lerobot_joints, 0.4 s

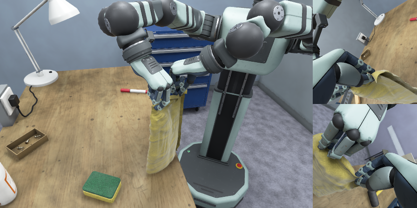R joints 118 19 12 31 -61 -71 -22, 625 -211 1183, 1 -1 -100, 35 94 0, 0, tips 13 32 105, 21 42 105, 5 42 105, -9 36 47. L joints 114 -12 76 39 41 -50 -94, 543 -186 1179, 0 -18 -98, -3 98 -18, 0, tips 11 -31 105, 21 -39 105, 3 -40 106, -9 -36 47. Torso joints 789. Camera 990 -86 1472, -76 -27 -60, -35 94 2
{"right_j1.pos": 117.7, "right_j2.pos": 19.5, "right_j3.pos": 12.5, "right_j4.pos": 30.7, "right_j5.pos": -60.7, "right_j6.pos": -71.2, "right_j7.pos": -22.1, "right_grip.pos": 0, "right_thumb_x.pos": 12.9, "right_thumb_y.pos": 31.9, "right_thumb_z.pos": 105.0, "right_index_x.pos": 21.1, "right_index_y.pos": 41.9, "right_index_z.pos": 105.2, "right_middle_x.pos": 5.2, "right_middle_y.pos": 41.9, "right_middle_z.pos": 105.1, "right_ring_x.pos": -8.8, "right_ring_y.pos": 36.4, "right_ring_z.pos": 46.5, "left_j1.pos": 114.2, "left_j2.pos": -12.1, "left_j3.pos": 76.1, "left_j4.pos": 38.9, "left_j5.pos": 40.8, "left_j6.pos": -49.7, "left_j7.pos": -93.9, "left_grip.pos": 0, "left_thumb_x.pos": 11.1, "left_thumb_y.pos": -31.5, "left_thumb_z.pos": 105.3, "left_index_x.pos": 21.1, "left_index_y.pos": -39.4, "left_index_z.pos": 104.7, "left_middle_x.pos": 2.8, "left_middle_y.pos": -40.5, "left_middle_z.pos": 106.4, "left_ring_x.pos": -8.7, "left_ring_y.pos": -35.9, "left_ring_z.pos": 46.9, "t1.pos": 789.1}

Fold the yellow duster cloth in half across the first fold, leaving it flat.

{"right_j1.pos": 117.2, "right_j2.pos": 22.9, "right_j3.pos": 7.0, "right_j4.pos": 32.5, "right_j5.pos": -66.3, "right_j6.pos": -67.9, "right_j7.pos": -22.4, "right_grip.pos": 0, "right_thumb_x.pos": 13.7, "right_thumb_y.pos": 46.8, "right_thumb_z.pos": 99.7, "right_index_x.pos": 18.4, "right_index_y.pos": 35.3, "right_index_z.pos": 102.6, "right_middle_x.pos": 4.7, "right_middle_y.pos": 36.7, "right_middle_z.pos": 102.5, "right_ring_x.pos": -8.7, "right_ring_y.pos": 36.5, "right_ring_z.pos": 46.4, "left_j1.pos": 109.1, "left_j2.pos": -12.8, "left_j3.pos": 80.1, "left_j4.pos": 42.4, "left_j5.pos": 37.1, "left_j6.pos": -41.6, "left_j7.pos": -92.9, "left_grip.pos": 0, "left_thumb_x.pos": 14.0, "left_thumb_y.pos": -47.1, "left_thumb_z.pos": 100.0, "left_index_x.pos": 18.1, "left_index_y.pos": -33.3, "left_index_z.pos": 102.3, "left_middle_x.pos": 4.0, "left_middle_y.pos": -32.9, "left_middle_z.pos": 102.3, "left_ring_x.pos": -8.7, "left_ring_y.pos": -35.8, "left_ring_z.pos": 46.9, "t1.pos": 789.1}
